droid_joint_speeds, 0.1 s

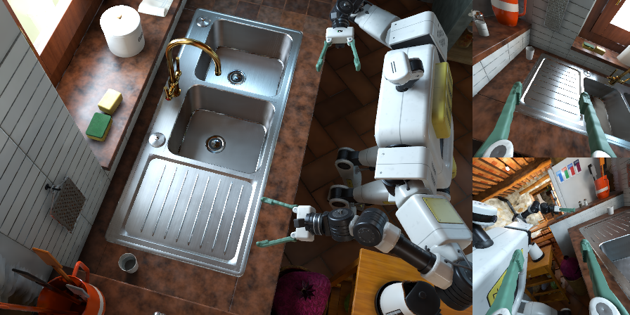R joints 80 47 -13 142 -48 27 -65, 364 -74 293, -12 99 -7, 96 10 -27, 124. L joints 90 123 -37 138 -41 -5 -42, 494 550 249, 86 5 -50, 14 -98 14, 124. Torso joints 340. Camera 530 961 1539, 7 -42 -90, -97 -25 4

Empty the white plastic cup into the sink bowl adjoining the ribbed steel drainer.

[0.00, 0.01, 0.02, 0.02, 0.01, 0.00, 0.02, 0.00, -0.37, -0.50, 0.04, -0.44, 0.04, -0.39, -0.34, 0.06, 0.000]
